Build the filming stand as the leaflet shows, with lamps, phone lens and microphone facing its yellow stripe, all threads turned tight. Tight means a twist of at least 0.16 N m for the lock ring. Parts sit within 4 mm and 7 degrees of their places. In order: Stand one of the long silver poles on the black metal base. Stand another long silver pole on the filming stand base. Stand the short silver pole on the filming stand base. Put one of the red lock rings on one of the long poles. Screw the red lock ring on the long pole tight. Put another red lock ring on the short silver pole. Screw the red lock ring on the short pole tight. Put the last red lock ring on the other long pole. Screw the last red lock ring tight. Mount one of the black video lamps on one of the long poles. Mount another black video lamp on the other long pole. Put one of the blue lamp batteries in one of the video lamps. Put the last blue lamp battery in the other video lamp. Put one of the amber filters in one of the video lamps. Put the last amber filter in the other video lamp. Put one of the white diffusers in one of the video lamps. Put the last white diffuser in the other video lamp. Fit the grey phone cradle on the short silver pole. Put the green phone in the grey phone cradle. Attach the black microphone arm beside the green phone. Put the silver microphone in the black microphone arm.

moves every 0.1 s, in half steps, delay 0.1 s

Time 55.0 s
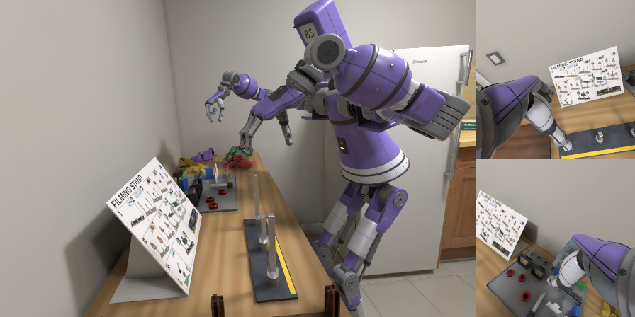C514 R472528559506597475403500474011t515528624i515565625m506543574r490541565e542511626 L515529399493597525597500526088t515512623i518395624m504424620r488415622e608518395

Li498500500m502520465r500530452
Lm501505485r500508472
Lm500502493r501502491
Lm500500495r501500494
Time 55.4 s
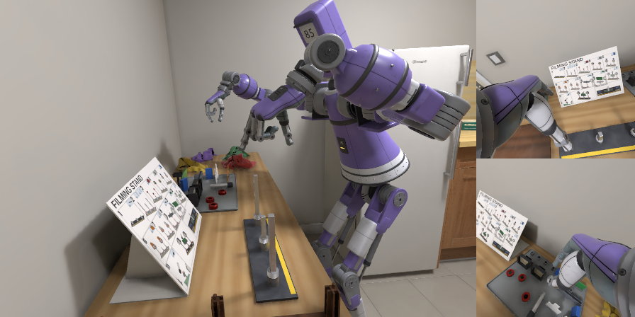C514 R472528559506597475403500474011t515528624i515565625m506543574r490541565e542511626 L515529399493597525597500526072t515512623i516395624m506456578r489460571e608518395

L499492502t500495501i500505501
L499472506t500490501i500510501
L492476525t500488501i500511501
L481508562502502501500t500487500i500513500
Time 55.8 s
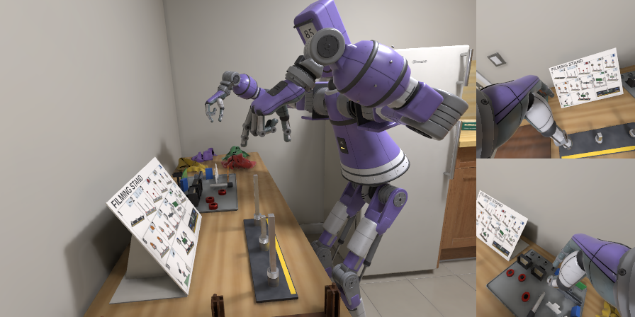C514 R472528559506597475403500474011t515528624i515565625m506543574r490541565e542511626 L515525400493597525597500526061t515505624i516403625m506456574r490460566e606517395

L474542590504504500500t500487500i500513500
L471556601t500487500i500512500
L470560603504502500500i500508500
L471558601505502503500t500499500i500502500
